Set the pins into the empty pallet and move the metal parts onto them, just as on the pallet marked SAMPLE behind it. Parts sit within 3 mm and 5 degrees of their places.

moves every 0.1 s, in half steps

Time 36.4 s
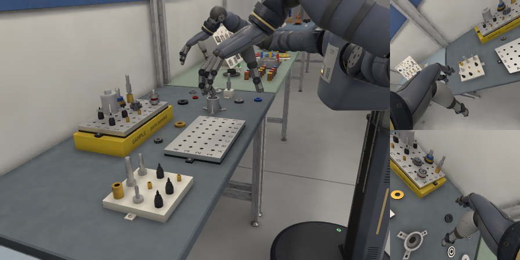C523 R495566600500600500401500512096t515488623i521606624m504606625r487607622l472604602e582552634 L517543414500600500599500488096t515512623i522395624m504394625r488413623l472403606e603529373

Lr502548450l507560465
Lr502520459l504536454
Ll501508468
Ll500499486
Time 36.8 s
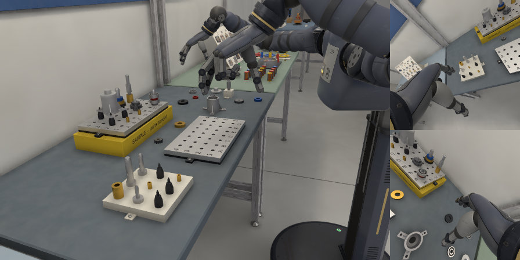C523 R495566600500600500401500512096t515488623i521606624m504606625r487607622l472604602e583552634 L517543414500600500599500488096t515512623i523394624m506394625r490460571l478461564e603529373

Lr500500494l501499494
L499500499
L491502490504496502500r500500498
L481506476508492503500r500500499
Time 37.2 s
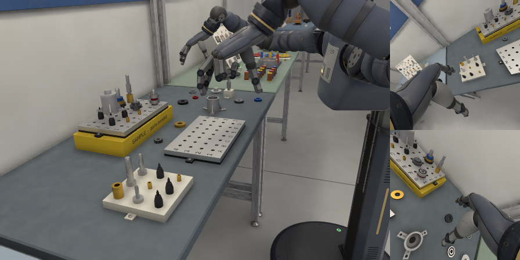C523 R495566600500600500401500512096t515488623i521606624m504606625r487607622l472604602e583552634 L515543413499600502599501490096t515512623i523394624m506394625r490460567l479461559e603530373

L469512463513490505500
L457518450515486505500
L446530444517484504500e483546502
L436542445520482504500e469556504
